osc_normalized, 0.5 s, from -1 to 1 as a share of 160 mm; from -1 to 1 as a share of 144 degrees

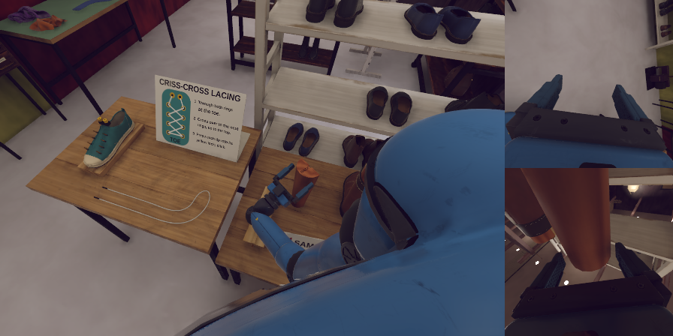R 400 -437 245, 6 -91 40, 100 6 0, 94. L 200 646 269, 15 56 -82, 90 27 35, 94. Base. Head -32 54. Camera 92 -38 954, 50 -31 -81, -52 -85 0

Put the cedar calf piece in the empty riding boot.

[-0.007, 0.105, 0.139, 0.154, -0.087, 0.013, -1.00, 0.000, 0.000, 0.000, 0.000, 0.000, 0.000, -1.00, 0.000, 0.000, 0.000, 0.000, 0.000]
